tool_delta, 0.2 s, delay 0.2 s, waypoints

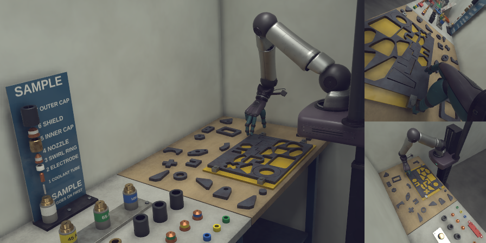R 313 664 1746, 1 100 1, -73 1 -69, 96, tips 15 -11 123, 23 103 125, 6 105 126, -10 41 63, -21 39 57. Base. Camera 723, -2 33 94, 100 6 0

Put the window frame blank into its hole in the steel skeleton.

R380496500501500501500t500499500i500503499m500502500r500500503l500500502 B500501500
